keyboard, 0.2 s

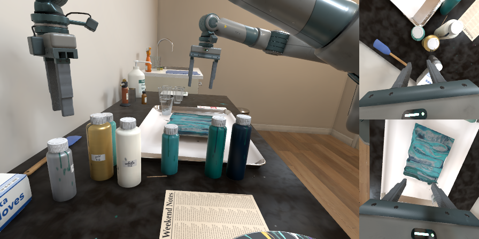R 101 128 941, -6 100 1, -100 -6 -5, 86. L -277 138 482, 1 100 0, 73 0 -68, 52. Camera 325, 2 30 95, 100 -5 0

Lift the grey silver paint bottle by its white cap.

L> d7 s20 q3 z17
